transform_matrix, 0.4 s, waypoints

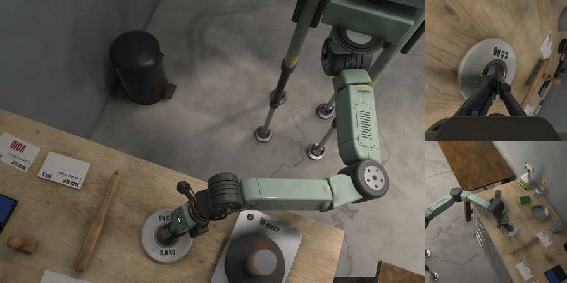R 839 -292 931, 42 -45 -79, 54 -57 62, 0. Camera 898 -144 1883, -33 -13 -94, -34 94 -1
matrix: 0.729 0.538 0.423 0.839 0.684 -0.575 -0.449 -0.292 0.002 0.617 -0.787 0.931; gripper: 0.000

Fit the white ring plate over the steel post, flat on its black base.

matrix: 0.776 0.499 0.385 0.779 0.631 -0.613 -0.476 -0.284 -0.001 0.612 -0.791 0.928
